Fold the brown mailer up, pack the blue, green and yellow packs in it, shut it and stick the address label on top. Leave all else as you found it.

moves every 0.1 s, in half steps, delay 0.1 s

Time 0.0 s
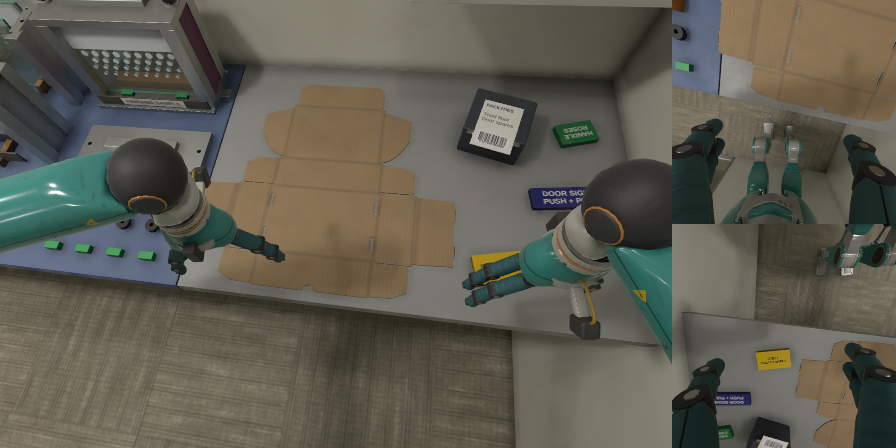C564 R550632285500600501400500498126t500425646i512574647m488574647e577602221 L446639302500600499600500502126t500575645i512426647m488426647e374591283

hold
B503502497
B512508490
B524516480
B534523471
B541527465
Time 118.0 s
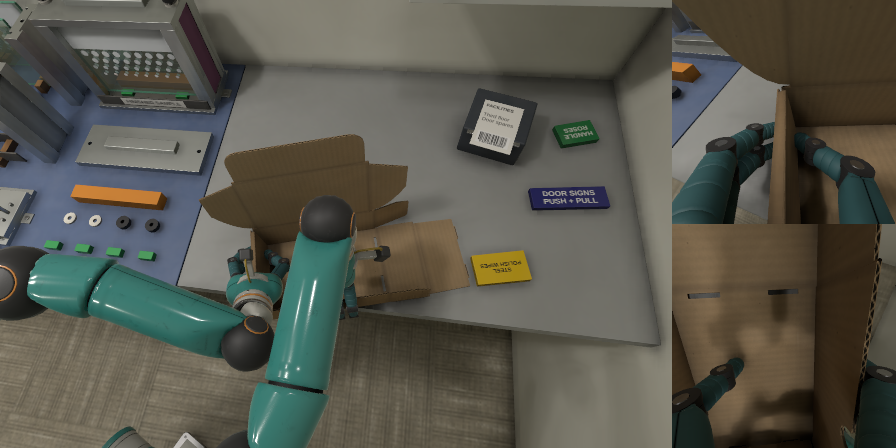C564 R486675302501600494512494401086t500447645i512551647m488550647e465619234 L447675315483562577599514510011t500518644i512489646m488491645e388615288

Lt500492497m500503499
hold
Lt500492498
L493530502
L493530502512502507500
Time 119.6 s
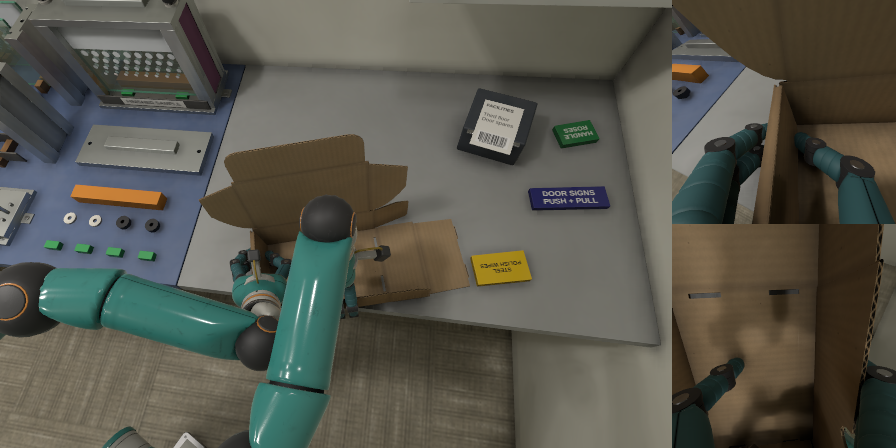C564 R486675302501600494512494401085t500448645i512550647m488550647e465619234 L447676315478563574597518514013t500519645i512488646m488491645e389617285

L501502509493504478500t500503500i500497500m500497500
L505492510491502478500t500503500i500497500m500497500
L508490507492502482500t500501500i500497500
L509494503492502487500t500499500
L506498502m500500499
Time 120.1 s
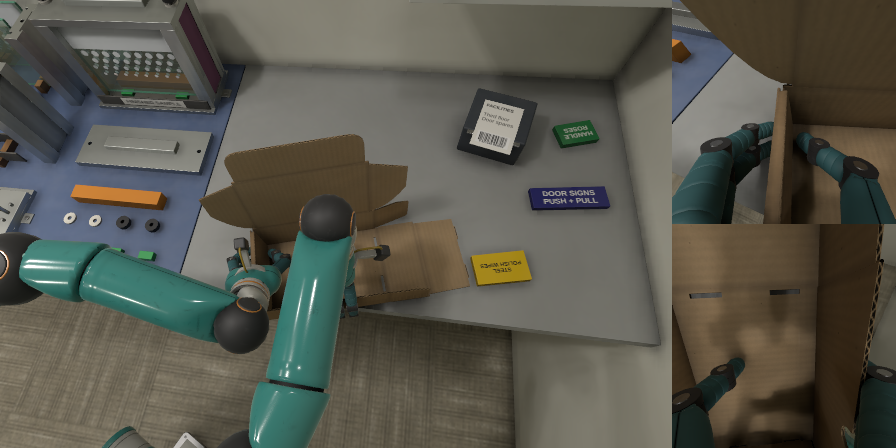C564 R486675302501600494512494401085t500448645i512550647m488550647e465619234 L448675315490574567599501513021t500522645i512483646m488484646e384613294

L503500503
Lm500503498
hold
Rt500504501i500497500m500498500 Lt500496500i500504500m500499500
R499516491t500508500i500495500m500495500 Lm500498501
R499504491492500499500i500495500 L501504503t500496500i500499500m500498501
R501480492496500501500i500495500 L499504502t500496501
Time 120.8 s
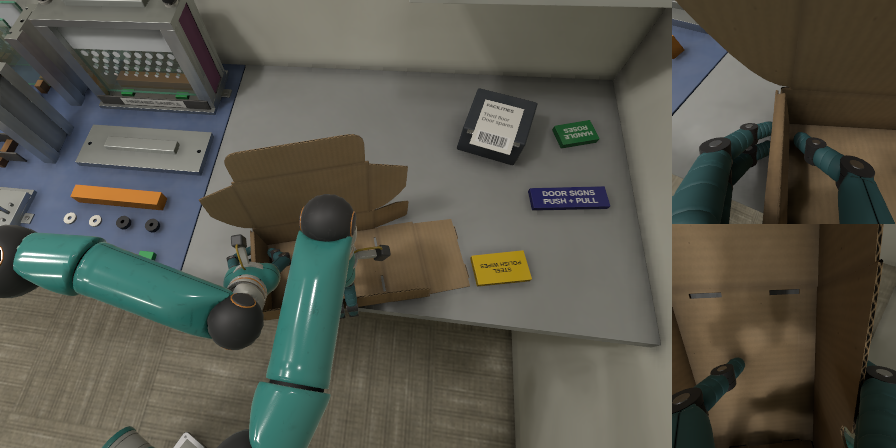C564 R486675302501600493512493401083t500449645i512548647m488548646e466619233 L448675316491574567599500513018t500518645i512483647m488482646e383613294

R503454492499500502500t500508500i500495500m500495500 L497502501t500496500
R505434498508500507500t500506500i500495500m500495500 L496500499t500495500
R510430502515498516500t500506500i500495500m500494500 L496502499t500494500
R515446501517498519500t500509499i500491499m500491499 Lt500493497i500506498m500505498
R508474501t500510499i500490499m500490499 Lt500485492i500514495m500513495
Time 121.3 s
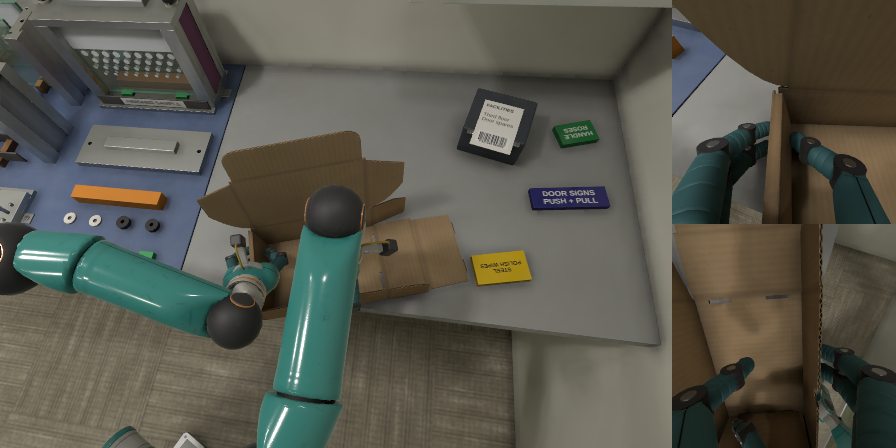C564 R488661301493600501513502401063t500461645i512541647m488541647e470612229 L448675316491574567599500513015t500513646i512481647m488481647e383612295

Rt500511499i500490499m500490499 Lt500478486i500522491m500520492
R500502500i500492500m500492500 Lt500477487
Rt500503500m500496500 L500500500i500519493
Rt500501500i500495500m500496500
R500500500t500502500i500495500m500496500
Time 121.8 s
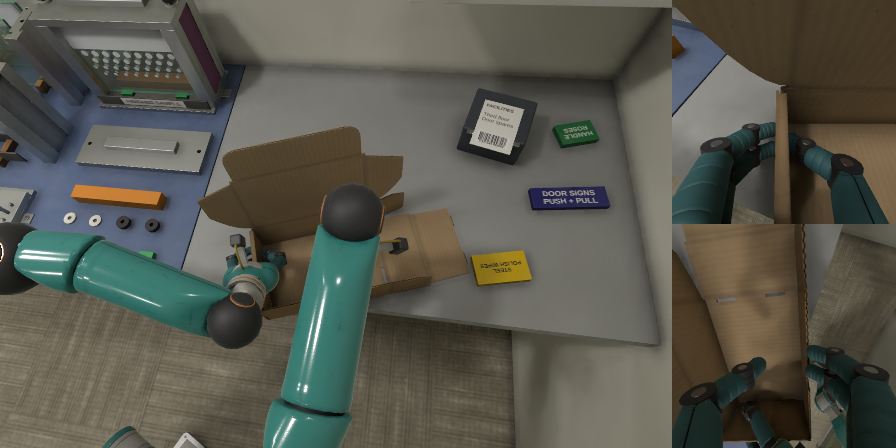C564 R488659301491600503513504401041t500472644i512531646m488530646e471612229 L448675316491574567599500513004t500508643i512486645m488487644e383612295

R504488499506498506500i500495500 L499500497
R513472500518494515500t500502500m500496500 L498498495t500481490
R521470489530488522500t500503500i500495500m500496500 L498498499498502499500
R524476470541480523500t500504500i500495500m500496500 L497500508498506499500
R524484456549474522500t500505499i500495499m500495499 L494500521500512500500
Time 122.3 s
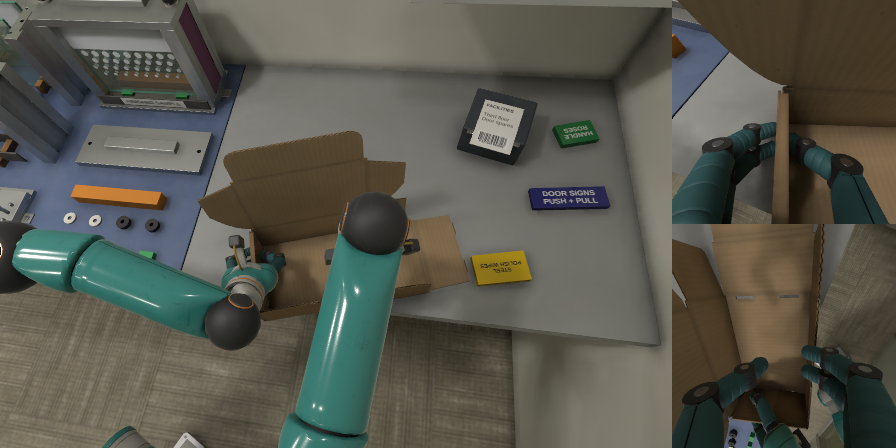C564 R492653299476595522521527406031t500476644i512525646m488524646e479614218 L447675316492574566599500511004t500508643i512487645m488487645e382612296

R523490449553472517500t500501502i500497501m500498501 L492500535500520500500
R522492446555472513500t500501502i500496501m500497501 L489500547500526500500
R518494449554474511500t500502502m500497501 L487502553500528500500
R516496457544480507500t500504500i500495500m500496500 L489502555500530500500
R511498470530488505500t500506500i500494500m500495500 L490502556500532500500
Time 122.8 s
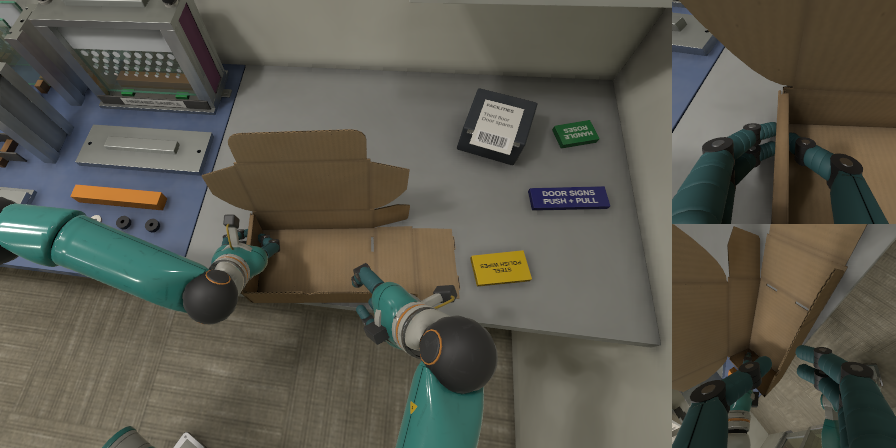C564 R497650286457572554535569437022t500480646i512519647m488520647e490627189 L445675329509574567599500487004t500508643i512487645m488487645e370609308

R505500485518494504500t500506500i500494500m500495500 L490500558500532500500
Rt500505500i500494500m500495500 L492500559498532499500
Rt500505500i500494500m500495500 L496500558498534499500
Rt500505500i500494500m500495500 L497502556500534500500i500518491
Rt500505500i500494500m500495500 L499500557500536500500
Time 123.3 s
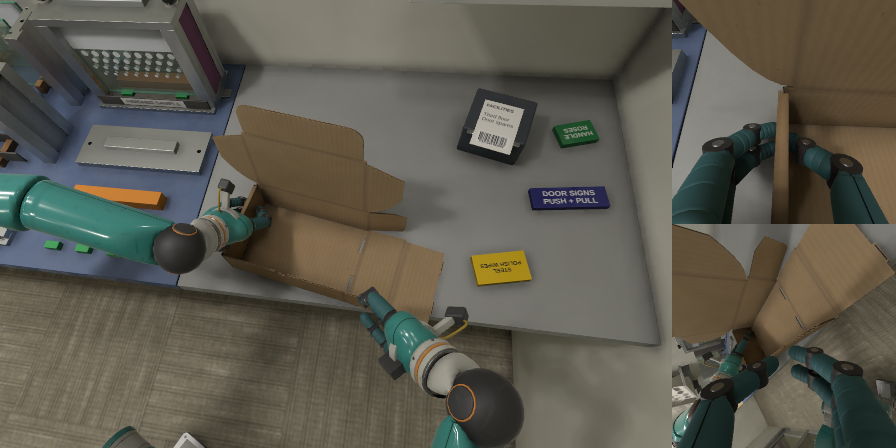C564 R497649284454567559536574443006t500488646i512510647m488513647e490629186 L444675344529574560590500457004t500508643i512487645m488487645e356608317

Rt500505500i500494500m500495500 L499500557500538500500
Rt500505500m500495500 L500498558500538500500
Rm500495500 L504500554500538500500
Rt500506497i500494497m500495498 L506500553500540500500
Rt500516492i500487494m500488495 L508500554500540500500
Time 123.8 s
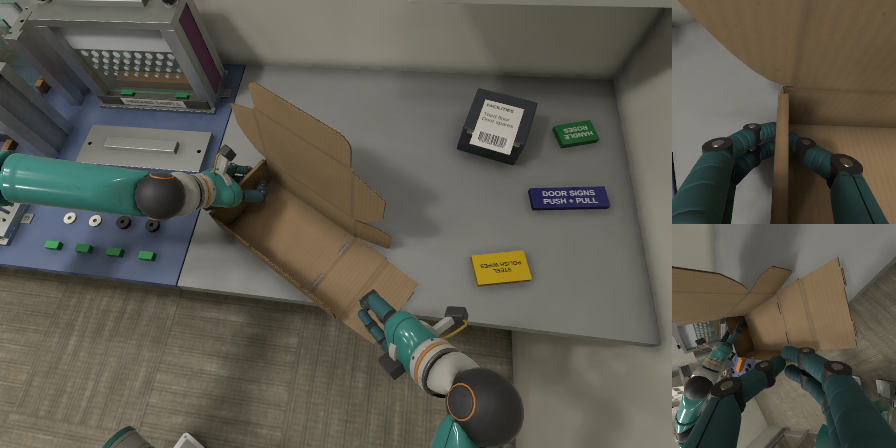C564 R497649284454567559536574443000t500494645i512505647m488506646e490629186 L445675359548575546569500428004t500508643i512487645m488487645e346609321

Rt500522487i500482490m500483491 L510498550500540500500
Rt500516491i500487493m500488494 L508498543500538500500
Rt500507497i500494497m500496498 L509498539501536498500
Rt500500499i500499499m500501500 L510500538503536499500
Rt500498500i500500501m500502500 L511500534502534501500
